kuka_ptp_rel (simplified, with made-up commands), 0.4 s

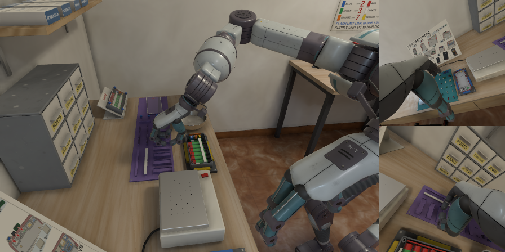R joints 143 58 -117 111 56 -65 81, 786 -310 78, 0 -1 -100, 96 -29 1, 0, tips 24 43 133, 27 74 135, 9 54 92. L joints 117 55 -59 127 66 -98 63, 666 189 270, 0 0 -100, -100 0 0, 119, tips 22 14 152, 30 -130 154, 6 -130 154. Torso joints 295. Base. Camera 925 360 621, -26 -79 -56, -95 31 0

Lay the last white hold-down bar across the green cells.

R: PTP_REL {A1 -3.44, A2 -5.23, A3 0.65, A4 -11.70, A5 0.45, A6 5.83, A7 -3.50}
R: GRIP(0.0)
L: PTP_REL {A1 -0.03, A2 -0.01, A3 -0.02, A4 0.10, A5 -0.04, A6 -0.03, A7 0.09}
